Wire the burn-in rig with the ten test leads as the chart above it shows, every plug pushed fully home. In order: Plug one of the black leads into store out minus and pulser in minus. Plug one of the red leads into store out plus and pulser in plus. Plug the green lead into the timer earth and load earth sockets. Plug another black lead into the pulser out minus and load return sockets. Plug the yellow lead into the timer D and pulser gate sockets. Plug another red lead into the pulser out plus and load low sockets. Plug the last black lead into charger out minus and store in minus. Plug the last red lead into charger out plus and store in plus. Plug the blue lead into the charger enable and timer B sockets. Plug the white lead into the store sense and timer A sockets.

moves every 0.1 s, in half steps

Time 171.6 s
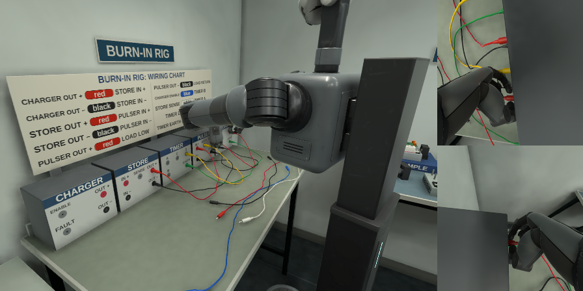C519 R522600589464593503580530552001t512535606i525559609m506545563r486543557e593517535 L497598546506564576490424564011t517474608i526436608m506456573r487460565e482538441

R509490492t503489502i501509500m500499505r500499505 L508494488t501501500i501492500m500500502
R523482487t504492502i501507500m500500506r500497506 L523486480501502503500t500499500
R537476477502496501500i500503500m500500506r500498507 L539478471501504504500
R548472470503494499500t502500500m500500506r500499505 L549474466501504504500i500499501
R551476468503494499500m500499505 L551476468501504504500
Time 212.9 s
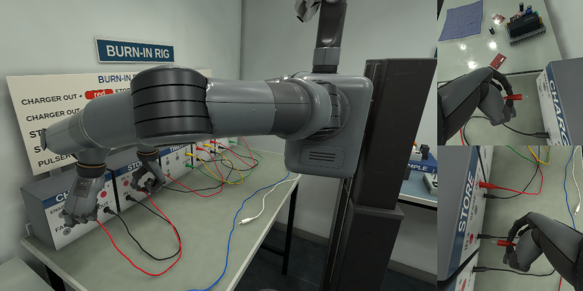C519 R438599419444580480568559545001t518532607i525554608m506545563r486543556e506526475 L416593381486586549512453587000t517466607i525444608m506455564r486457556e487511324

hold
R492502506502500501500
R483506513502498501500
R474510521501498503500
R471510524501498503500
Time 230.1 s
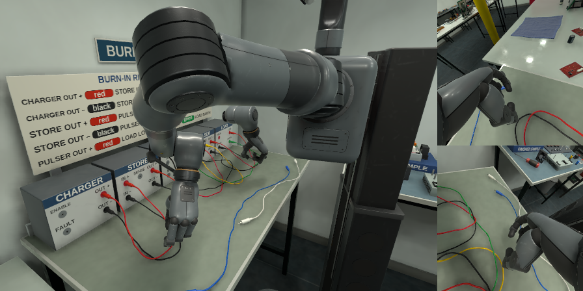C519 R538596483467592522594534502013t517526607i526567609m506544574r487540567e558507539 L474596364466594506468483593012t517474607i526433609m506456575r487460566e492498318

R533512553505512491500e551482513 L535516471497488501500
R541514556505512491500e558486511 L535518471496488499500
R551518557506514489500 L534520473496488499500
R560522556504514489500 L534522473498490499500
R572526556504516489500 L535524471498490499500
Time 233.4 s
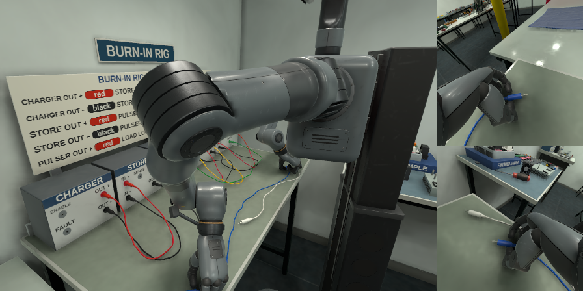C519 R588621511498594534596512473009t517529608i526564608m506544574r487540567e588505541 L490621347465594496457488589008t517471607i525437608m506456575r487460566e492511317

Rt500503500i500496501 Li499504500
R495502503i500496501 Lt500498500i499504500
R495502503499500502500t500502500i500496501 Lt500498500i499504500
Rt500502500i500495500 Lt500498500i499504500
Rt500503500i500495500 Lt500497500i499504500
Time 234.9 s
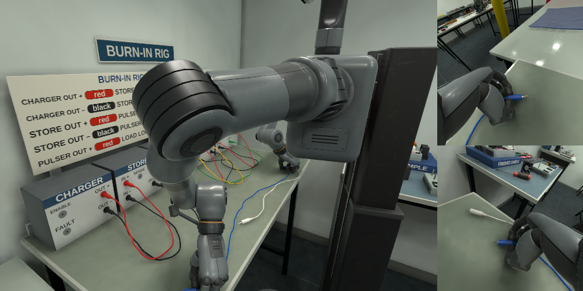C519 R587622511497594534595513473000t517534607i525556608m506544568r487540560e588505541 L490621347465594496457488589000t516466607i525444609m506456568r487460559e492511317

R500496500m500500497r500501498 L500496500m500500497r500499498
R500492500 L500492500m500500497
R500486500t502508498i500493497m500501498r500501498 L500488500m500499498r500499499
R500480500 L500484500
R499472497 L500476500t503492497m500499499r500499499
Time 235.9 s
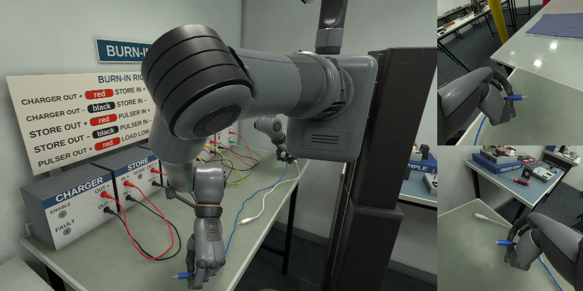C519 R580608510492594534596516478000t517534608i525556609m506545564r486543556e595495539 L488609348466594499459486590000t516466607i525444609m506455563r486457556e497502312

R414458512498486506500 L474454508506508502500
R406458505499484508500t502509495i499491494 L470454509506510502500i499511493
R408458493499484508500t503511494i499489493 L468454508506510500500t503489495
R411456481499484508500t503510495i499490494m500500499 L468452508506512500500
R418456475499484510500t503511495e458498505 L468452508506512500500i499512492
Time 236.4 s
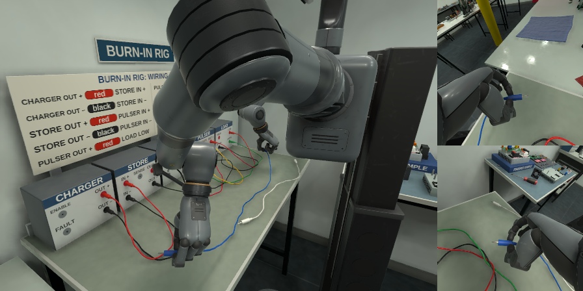C519 R555596510481593531597523492000t516535607i525556609m506545564r486543556e590495540 L480596351466594508468480593000t516466607i525444609m506455563r486457556e505494307

R424458469497484509500t503512494i499488493e456498505 L468452508506512502500
R430458464497484509500i499489493 L468450508508510503500t503488495
R437458462497484509500t503509496i499491495 L470452509506510500500t503488494i499513491
R447462463497486508500t503508496i499492495 L472456510506510500500
R458466469498488506500t503507497i499493496 L474462508506510500500t503487494
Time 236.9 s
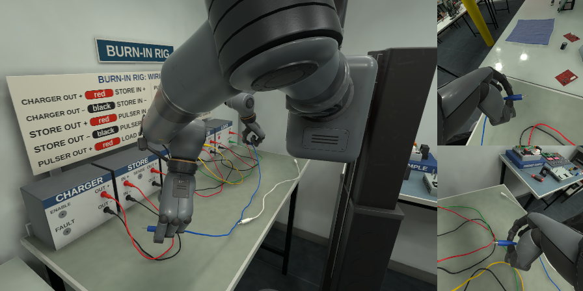C519 R538585502470592525595530504000t516535607i525555609m506545563r486543556e578495540 L472584354466593516477475594000t516466607i525445609m506455563r486457556e513490303

R466472474498490506500 L479468508504508499500t504487494
R475478479498492506500 L484474505504506501500i499514490
R484484486499494504500 L489482503502504501500t504486494
R490490491499496502500 L491488501502502501500
R495496496499498502500 L496494501502502501500
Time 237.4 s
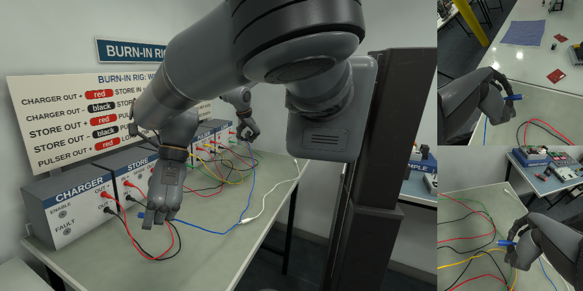C519 R530579496464591521593534512000t516534607i525556609m506545563r486543556e573495540 L467577356468592522483471594000t516465607i525444609m506455563r486457556e516488302

hold
hold
hold
hold
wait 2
R500510500e501506498 L500510500e497508503
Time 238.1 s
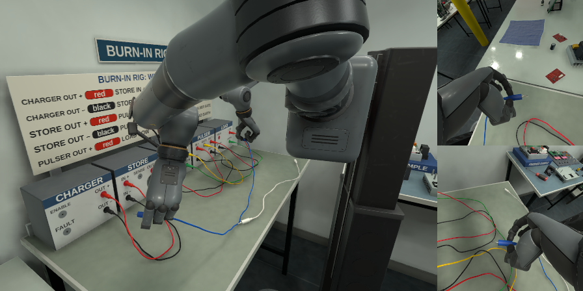C519 R529579496463591521593535512000t516534607i525556609m506545563r486543556e573495540 L467576356468592523483471594000t516465607i525444609m506455563r486457556e517488302

R500526500e501522498 L500526500e497524503
R500538500e500538500 L499538502e497538501
R500540500e500540500 L500542500e497540501
R500534500e503536499 L500534500e502538501
R501520498e503522499 L500518500e503526499
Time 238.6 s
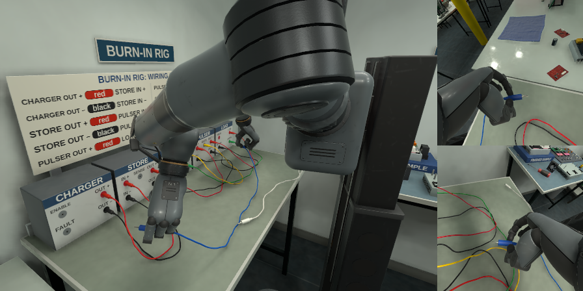C519 R529588496464591521593535512000t516534607i525556609m506545563r486543556e573503540 L467586356468592523483471594000t516465607i525444609m506455563r486457556e516497302

hold
hold
hold
hold
hold
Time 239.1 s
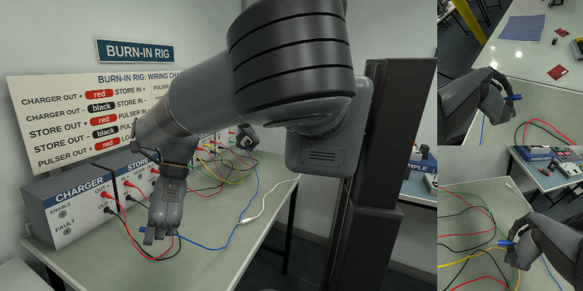C519 R530589495463591521593535512000t516534607i525556609m506545563r486543556e573504540 L467586356468592523483471594000t516465607i525444609m506455563r486457556e517498302

hold
R500500500
R496500499500498500500 L498500499
R489500494497496501500 L491502501500502500500
R481500487497494503500 L484502505503504499500
R471500480499492504500 L474502508504506499500
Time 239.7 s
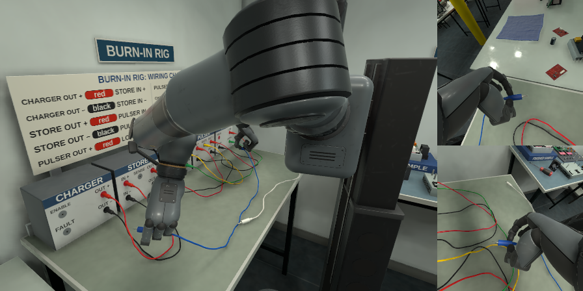C519 R527589494462591519592536514000t516534607i525556609m506545563r486543556e571505540 L465587356468592524485470594000t516465607i525444609m506455563r486457556e516498302

R456500473498488506500t504507497i499492495 L463504511506508500500
R442502466495484509500 L453506514507512498500
R434502459492480510500 L444506517509514499500
R425502452492478510500 L436506521509516499500
R421504446492478510500 L432508522509514499500t504485493i499516488
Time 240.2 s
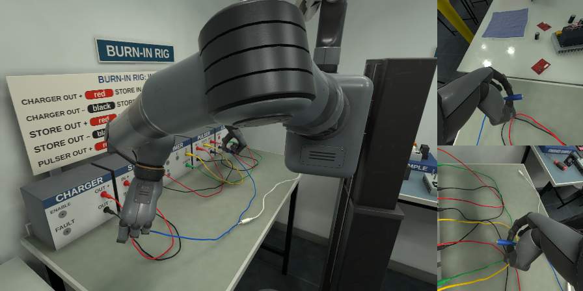C519 R511589484453588508586544526000t518534608i525555609m506545563r486543556e555508537 L451588361473590533495464593000t516465607i525444609m506455563r486457556e509499305

R420506444492476510500t503508497 L434512520509514497500i499517487
R419508446491476510500t503510496i499490494e438512471 L436512521509514499500e464504526
R421512446491478510500t503512494i499488492e441512468 L436512521507512498500
R426516450491480510500t503514493i499487491 L438512522507510498500
R430526456491482508500t504516492i499486490 L440514522507510498500
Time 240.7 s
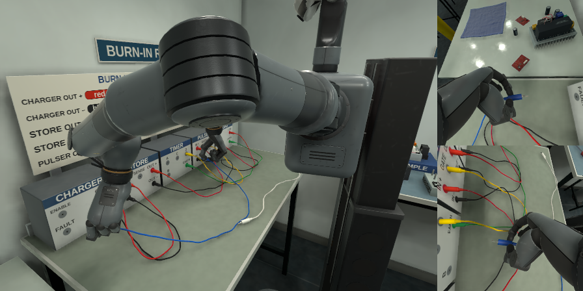C519 R488592468446584490575553539000t517534607i525555609m506545563r486543556e538513529 L434592367480588543504457590000t516465607i525445609m506455563r486457556e499501313

R438536465494486506500t504517491i499484489 L442514523506508500500
R443544475494488504500 L445516520504508499500
R448550485494490504500 L452514518504508499500
R457554496497494503500t505516492 L458512518504506499500
R466552506499496502500 L463512515
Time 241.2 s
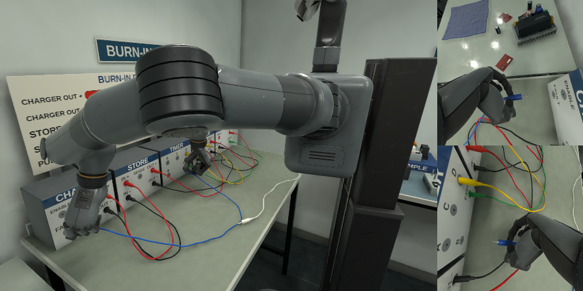C519 R472605461445581481569558544000t517535607i525555609m506545563r486543556e529521522 L419596373486586548510453588000t516465607i525445609m506455563r486457556e490506321

R472542510499498502500 L473510512502502501500
R479534508497498501500 L480510510
R485522508t504513494i499487491 L487506506
R490514505t504509497i499491494 L492504504
R494506504t504507497i500492495 L495502503
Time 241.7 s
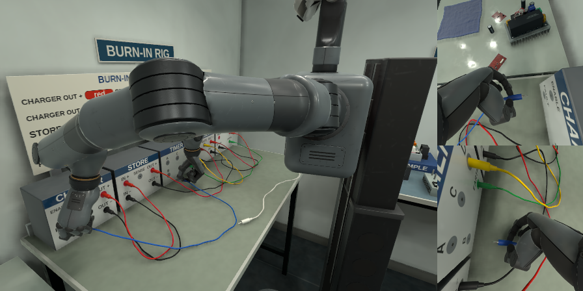C519 R466613463444580479568558545000t517535607i525555609m506545563r486543556e527526520 L414599376486586549511452587000t516465607i525445609m506455563r486457556e487509325

R497502503
L499500502
hold
hold
hold
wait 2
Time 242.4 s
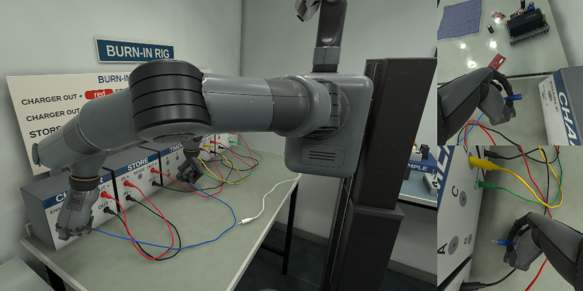C519 R466613463444580479568559545000t518534608i525555609m506545563r486543556e527526520 L413599376486586549511452587000t516465607i525445609m506455563r486457556e487509325

R491500508502500501500 L492500506499502502500
R480502515504498501500 L481502513
R470502520503498503500 L472504520501504504500
R465502522501498503500 L465504522
R471500518 L470502520
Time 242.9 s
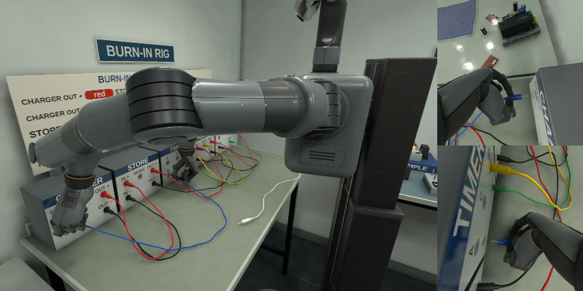C519 R459614468443580480566559547000t518534608i525555609m506545563r486543556e526526519 L407600381485586550515452587000t516465607i525445609m506455563r486457556e484512330

R479500512 L479500514
R487498508 L487500508
R494498504 L492500504501500503500
R497500501
hold
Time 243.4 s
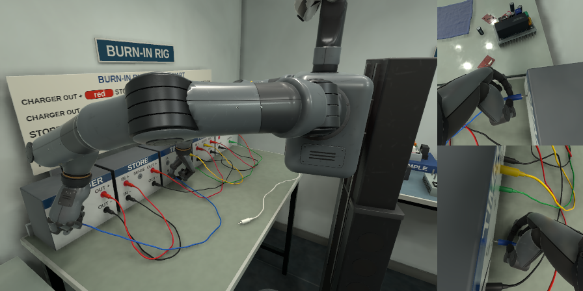C519 R457614470443580480566559547000t518534608i525555609m506545563r486543556e526527518 L404600382484585550515452586000t516465607i525445609m506455563r486457556e482513333

hold
hold
hold
hold
hold
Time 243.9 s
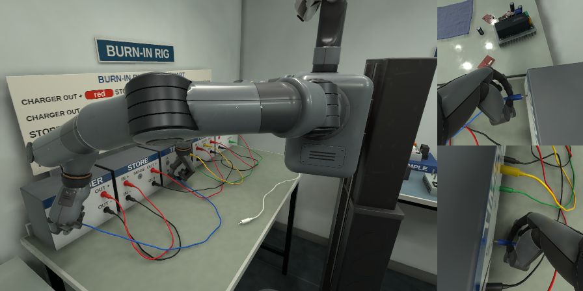C519 R457614470443580480566559547000t518534608i525555609m506545563r486543556e526527518 L404600382484585550515452587000t516465607i525445609m506455563r486457556e482513333

R498496506496498494500t502509496i499491494 L496496501496502492500t506482491i499519484
R494492511491496489500t502510495i499490493 L491492503494502485500t506479489i499521482
R490494511492500491500 L487494506496498488500t506479488
R487500508496504494500t503512495i499488492 L489498509497494495500
R487500506503508492500t504511496i499489493 L488498511491492501500i499522481
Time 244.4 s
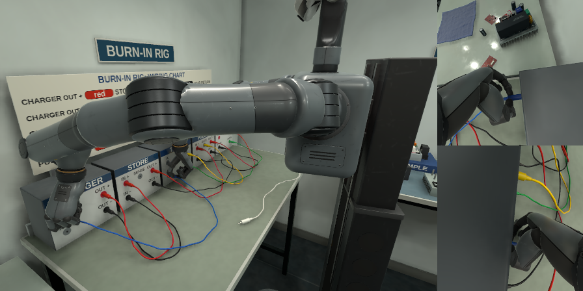C519 R455613471449583476570556544000t516534607i525555609m506545563r486543556e526528518 L402599383490588546510455589000t516465607i525445609m506455563r486457556e479515338

R485498506512508489500t505513494i499487491 L488498511485492506500
R484500505522506484500t505515493i499485490 L487500513477494511500
R483500507527506482500t506517491i499483487 L487502515472496516500
R483500507529504482500t506519490i499481486 L490502518472498516500
R484500505525502487500t507520489i499479484 L492502518477498513500
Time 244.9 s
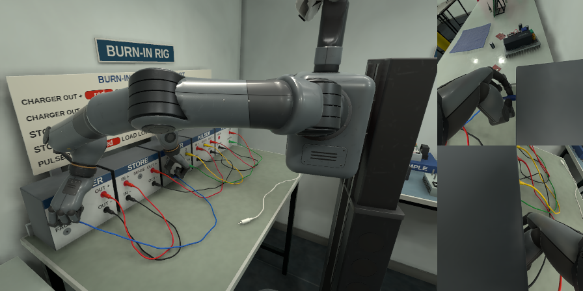C519 R454613472462593497580534550000t515536607i525556609m506545563r486543556e517528506 L401599383477594524509477597000t515464607i525444609m506455563r486457556e477512347

R487502506504500499500t507521488i498478483 L491502516497500503500
R488504511481500513500i498478482 L489504513518502489500
R489504513468500519500 L486504510529502482500
R491500516468500519500 L485500508531502483500
R489498515471500518500 L484498510531500483500
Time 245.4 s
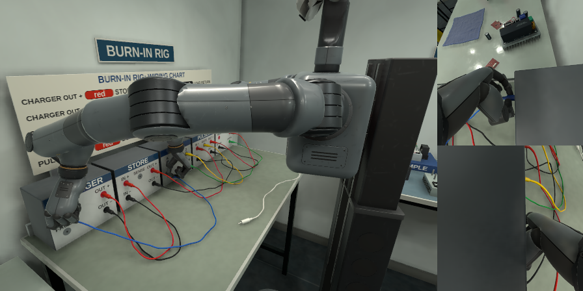C519 R454613472452585480575552542000t514537607i525556609m506545563r486543556e522528514 L400599384488590541506459591000t514464606i525444609m506455563r486457556e477515344

R487496513476500515500 L486496510528500486500t510480490
R484496510497500503500 L489498515504502499500
R482498509518500491500 L489498520481502513500e495480522
R480498508528500486500 L487500521473500518500e491476533
R480498510526500485500 L485500520475500517500t507480487i499521483e491482535
